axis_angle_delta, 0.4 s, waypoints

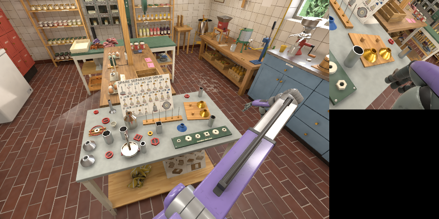R 243 -697 205, 0 0 -100, 100 0 0, 93, tips 15 -10 122, 21 103 119, 4 105 123, -13 105 119, -28 101 98. Base. Camera 23 120 833, 61 -42 -67, -57 -82 0

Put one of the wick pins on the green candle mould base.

gripper: 8.4; index: -0.4 0.0 0.0; middle: 0.0 -3.9 -0.6; ring: 0.0 -3.6 0.1; little: 0.1 -1.9 0.7
